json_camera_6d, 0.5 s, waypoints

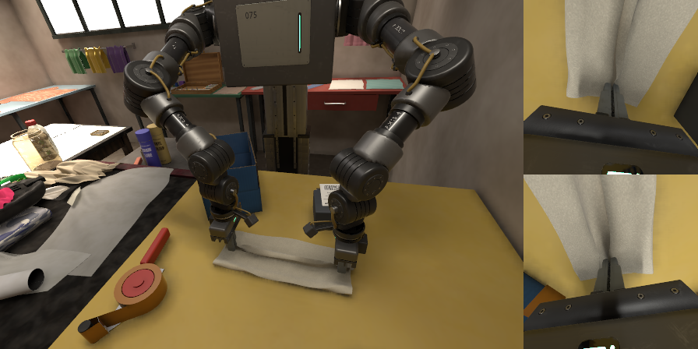R -86 206 711, 8 84 54, -29 54 -79, 2. L 205 235 623, 8 84 54, 29 -54 79, 2. Base. Camera 1366, -8 -84 -54
{"right": {"position": [-0.086, 0.206, 0.711], "rotation": [0.955, 0.087, -0.284, -0.285, 0.541, -0.791], "gripper": 0.002}, "left": {"position": [0.205, 0.235, 0.623], "rotation": [-0.955, -0.089, 0.283, 0.285, -0.540, 0.792], "gripper": 0.002}, "base": [0.000, 0.000, 0.000]}

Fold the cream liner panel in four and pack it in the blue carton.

{"right": {"position": [-0.085, 0.205, 0.715], "rotation": [0.953, 0.098, -0.287, -0.293, 0.545, -0.786], "gripper": 0.015}, "left": {"position": [0.206, 0.234, 0.626], "rotation": [-0.955, -0.090, 0.284, 0.286, -0.540, 0.791], "gripper": 0.015}, "base": [0.000, 0.000, 0.000]}
